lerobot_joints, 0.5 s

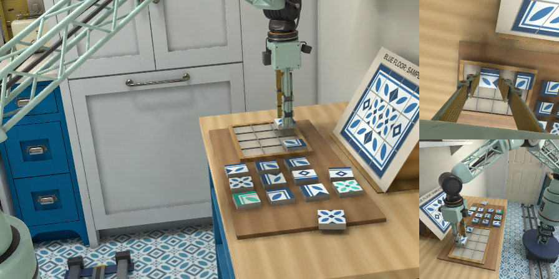R joints -43 61 58 0 61 44, 777 697 79, 0 0 -100, -1 -100 0, 57. Torso joints 153. Camera 420 -867 667, 7 92 -38, 99 -11 -8
{"j1.pos": -43.0, "j2.pos": 60.9, "j3.pos": 58.4, "j4.pos": 0.2, "j5.pos": 60.8, "j6.pos": 43.7, "grip.pos": 32, "t1.pos": 153.3}

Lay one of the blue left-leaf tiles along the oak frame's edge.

{"j1.pos": -43.0, "j2.pos": 61.8, "j3.pos": 59.0, "j4.pos": 0.1, "j5.pos": 59.1, "j6.pos": 43.8, "grip.pos": 30, "t1.pos": 153.3}
